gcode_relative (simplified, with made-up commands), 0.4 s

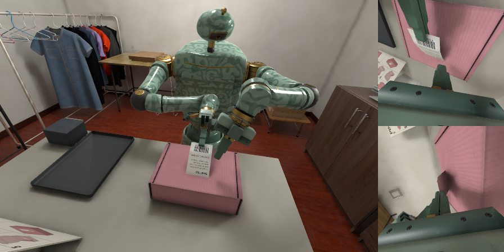R 595 24 890, 95 0 -33, -33 0 -95, 0. L 658 81 907, 28 -37 -89, 11 93 -35, 0. Base. Camera 1070 46 1266, -83 -13 -54, -17 98 4

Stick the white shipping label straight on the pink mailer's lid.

T1 G91 G1 X1.9 Y-0.7 Z-28.9 A0.0 B2.6 C-0.1 S0.1
T2 G91 G1 X24.8 Y-41.4 Z-27.9 A-0.2 B-0.1 C-0.1 S0.0
